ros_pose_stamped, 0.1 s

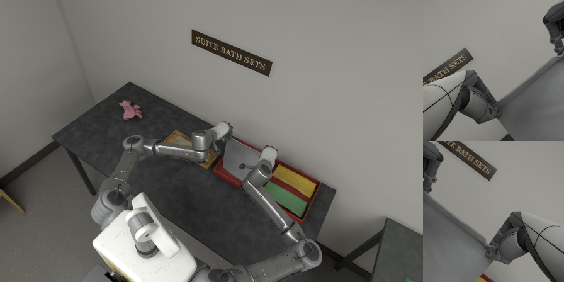R 735 -102 374, 49 7 -87, 86 12 50, 0, tips 17 39 136, 18 56 136, 7 48 68, -11 47 60. L 735 111 375, 50 -8 -86, -86 13 -50, 0, tips 17 -39 135, 18 -56 136, 7 -48 68, -11 -46 60. Base. Camera -101 -287 1433, 55 33 -77, 57 -82 6
right_pose: {position: {x: 0.7354, y: -0.1017, z: 0.3735}, orientation: {x: 0.636, y: 0.727, z: 0.194, w: 0.169}}
right_gripper: {position: 0.0000}
right_thumb: {thumb_x: 0.0166, thumb_y: 0.0393, thumb_z: 0.1356}
right_index: {index_x: 0.0179, index_y: 0.0557, index_z: 0.1357}
right_middle: {middle_x: 0.0071, middle_y: 0.0484, middle_z: 0.0678}
right_ring: {ring_x: -0.0107, ring_y: 0.0470, ring_z: 0.0602}
left_pose: {position: {x: 0.7348, y: 0.1105, z: 0.3752}, orientation: {x: -0.631, y: 0.731, z: -0.197, w: 0.169}}
left_gripper: {position: 0.0000}
left_thumb: {thumb_x: 0.0166, thumb_y: -0.0395, thumb_z: 0.1353}
left_index: {index_x: 0.0179, index_y: -0.0558, index_z: 0.1357}
left_middle: {middle_x: 0.0071, middle_y: -0.0483, middle_z: 0.0677}
left_ring: {ring_x: -0.0108, ring_y: -0.0464, ring_z: 0.0599}
base: {forward: 0.0000, left: 0.0000, turn_left: 0.000}

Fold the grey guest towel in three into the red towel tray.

right_pose: {position: {x: 0.7506, y: -0.0945, z: 0.3735}, orientation: {x: 0.634, y: 0.729, z: 0.194, w: 0.168}}
right_thumb: {thumb_x: 0.0196, thumb_y: 0.0663, thumb_z: 0.1255}
right_index: {index_x: 0.0218, index_y: 0.0317, index_z: 0.1253}
right_middle: {middle_x: 0.0071, middle_y: 0.0477, middle_z: 0.0684}
right_ring: {ring_x: -0.0107, ring_y: 0.0463, ring_z: 0.0606}
left_pose: {position: {x: 0.7496, y: 0.1170, z: 0.3752}, orientation: {x: -0.632, y: 0.730, z: -0.197, w: 0.170}}
left_thumb: {thumb_x: 0.0196, thumb_y: -0.0656, thumb_z: 0.1251}
left_index: {index_x: 0.0225, index_y: -0.0319, index_z: 0.1252}
left_middle: {middle_x: 0.0071, middle_y: -0.0481, middle_z: 0.0679}
left_ring: {ring_x: -0.0108, ring_y: -0.0463, ring_z: 0.0602}
base: {forward: 0.0000, left: -0.0002, turn_left: 0.000}
